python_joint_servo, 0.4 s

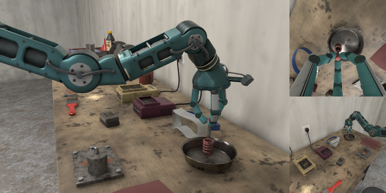R joints 12 59 54 16 -73 158, 713 -110 118, 5 0 -100, -98 -18 -5, 12, tips 0 -14 152, 12 7 152, -12 7 152. Torso joints 685. Camera 323 -667 393, 32 90 -30, 94 -34 -1
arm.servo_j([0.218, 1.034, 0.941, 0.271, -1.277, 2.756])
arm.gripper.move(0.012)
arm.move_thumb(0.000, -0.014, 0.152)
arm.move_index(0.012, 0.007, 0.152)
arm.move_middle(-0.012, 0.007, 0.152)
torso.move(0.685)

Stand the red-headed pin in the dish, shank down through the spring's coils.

arm.servo_j([0.216, 0.997, 0.901, 0.277, -1.204, 2.735])
arm.gripper.move(0.000)
arm.move_thumb(0.000, -0.009, 0.150)
arm.move_index(0.006, 0.003, 0.149)
arm.move_middle(-0.005, 0.002, 0.149)
